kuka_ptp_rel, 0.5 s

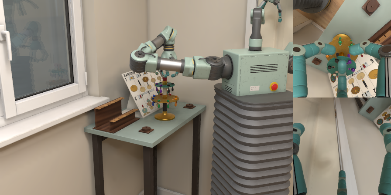R joints 2 146 75 101 -80 132 154, 206 -160 616, 42 0 -91, 65 70 30, 142, tips 0 -82 147, 71 41 147, -71 41 147. L joints 113 80 -80 133 -119 141 117, 288 366 288, 1 0 -100, -40 92 -1, 29, tips 0 23 132, 19 -11 132, -19 -11 133. Torso joints 392. Base. Camera -1546 959 729, 93 -23 -28, -25 -97 -2

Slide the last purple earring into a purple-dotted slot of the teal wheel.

L: PTP_REL {A1 -0.04, A2 0.05, A3 0.13, A4 0.18, A5 0.09, A6 0.02, A7 0.14}
L: GRIP(28.9)
